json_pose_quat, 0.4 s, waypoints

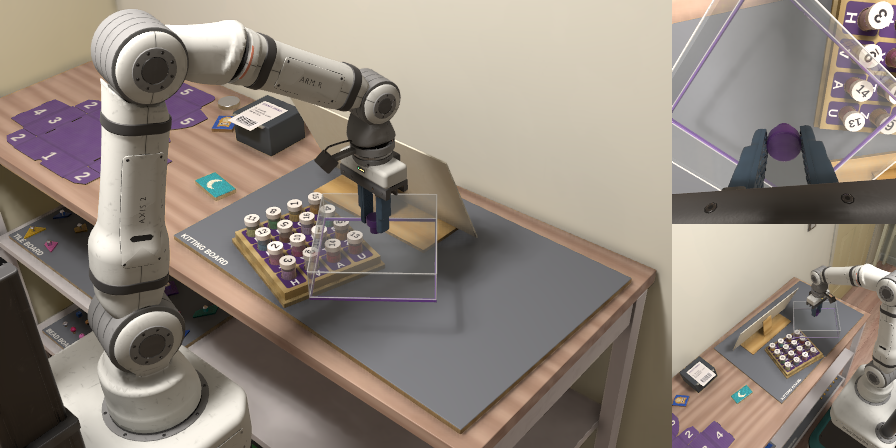R 463 -107 173, 0 -1 -100, 14 99 -1, 28. Base. Camera -397 -885 996, 57 58 -58, 68 -73 -5
{"arm": {"position": [0.463, -0.107, 0.173], "rotation": [0.002, -0.069, -0.998, 0.003], "gripper": 0.028}, "base": [0.000, 0.000, 0.000]}

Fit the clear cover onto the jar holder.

{"arm": {"position": [0.463, 0.004, 0.173], "rotation": [0.002, 0.158, -0.987, 0.000], "gripper": 0.018}}
